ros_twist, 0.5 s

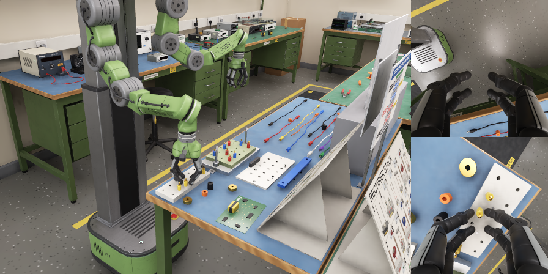R 523 -243 835, 0 0 -100, -87 -50 0, 17, tips 18 -16 147, 18 17 147, -18 16 147, -18 -16 147. L 220 580 921, 0 0 -100, 36 93 0, 30, tips 18 23 146, 18 -23 147, -18 -23 147, -18 23 147. Base. Camera 1146 -1034 1472, -52 74 -43, 81 58 3

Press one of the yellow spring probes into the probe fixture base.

right_twist: {linear: {x: -0.002, y: 0.000, z: 0.001}, angular: {x: 0.00, y: 0.00, z: 0.00}}
right_gripper: {position: 0.000}
right_thumb: {thumb_x: 0.002, thumb_y: 0.021, thumb_z: -0.010}
right_index: {index_x: 0.000, index_y: -0.031, index_z: -0.013}
right_middle: {middle_x: 0.000, middle_y: -0.030, middle_z: -0.012}
right_ring: {ring_x: 0.000, ring_y: 0.030, ring_z: -0.012}
left_twist: {linear: {x: 0.000, y: 0.000, z: 0.000}, angular: {x: 0.00, y: 0.00, z: 0.00}}
left_gripper: {position: 0.030}
left_thumb: {thumb_x: 0.000, thumb_y: 0.000, thumb_z: 0.000}
left_index: {index_x: 0.000, index_y: 0.000, index_z: 0.000}
left_middle: {middle_x: 0.000, middle_y: 0.000, middle_z: 0.000}
left_ring: {ring_x: 0.000, ring_y: 0.000, ring_z: 0.000}
cmd_vel: {linear: {x: 0.000, y: 0.000}, angular: {z: 0.000}}
